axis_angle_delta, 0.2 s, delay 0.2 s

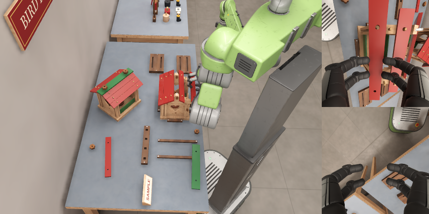R 471 -424 199, 0 0 -100, -10 99 0, 48, tips 18 -32 131, 18 32 131, -18 32 131, -18 -32 130. L 333 -23 180, 35 37 -86, 61 61 51, 25, tips 18 22 130, 18 -19 130, -18 -19 130, -18 21 130. Base. Camera -270 803 1254, 45 -43 -78, -68 -73 1

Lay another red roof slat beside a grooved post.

right position: 0.0 0.0 0.0; gripper: 4.8; thumb: 0.0 0.0 0.0; index: 0.0 0.1 0.0; middle: 0.0 0.1 0.0; ring: 0.0 0.0 0.0
left position: 0.1 0.1 -0.8; rotation: -0.87 0.21 -0.45 0.5; gripper: 1.1; thumb: 0.0 -0.5 -0.3; index: 0.0 0.9 -0.4; middle: 0.0 0.9 -0.4; ring: 0.0 -1.0 -0.5
base: 0.0 0.0 0.0
